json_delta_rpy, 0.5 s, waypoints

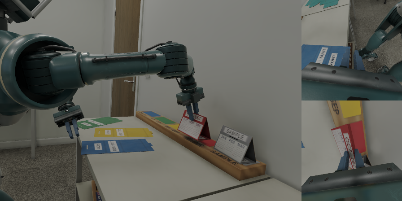R 626 -360 153, 31 -14 -94, 84 -43 34, 18. L 263 -18 65, -23 -77 -60, -76 53 -38, 13. Base. Camera -198 -722 340, 80 58 -15, 60 -80 7

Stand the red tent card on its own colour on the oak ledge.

{"right": {"position": {"x": 58.4, "y": -30.3, "z": -19.7}, "rotation": {"roll": 0.8, "pitch": 0.0, "yaw": 0.4}, "grip": 0.14}, "left": {"position": {"x": 0.0, "y": 0.0, "z": 0.1}}, "base": {"forward": -0.1, "left": -0.2, "turn_left": 0.0}}
